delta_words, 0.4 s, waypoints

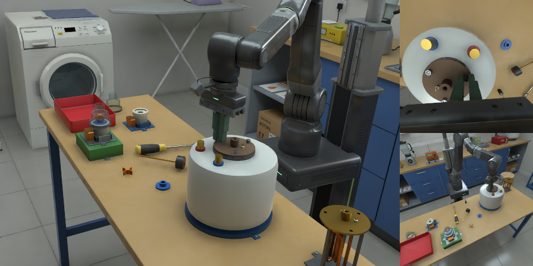R 75 483 1044, 0 100 0, -72 0 69, 9. Camera 698, 2 42 91, 100 -5 0

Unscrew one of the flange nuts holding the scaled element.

R down 1 tipaway 0 open 15
